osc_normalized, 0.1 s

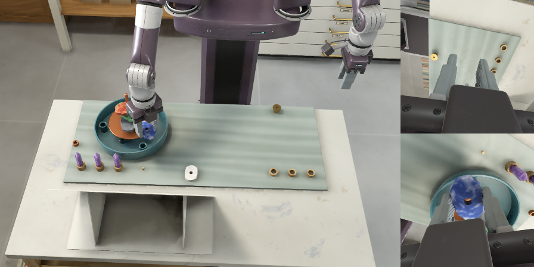R 496 -275 898, 1 0 -100, 59 -81 1, 44. L 394 308 1032, -1 0 -100, 100 1 -1, 31. Base. Camera 1348 -105 1972, -62 -1 -79, -3 100 2

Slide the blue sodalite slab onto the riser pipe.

[-0.068, -0.053, 0.118, -0.012, -0.001, -0.229, 0.28, 0.000, 0.000, 0.000, 0.000, 0.000, 0.000, 0.34, 0.000, 0.000, 0.000]
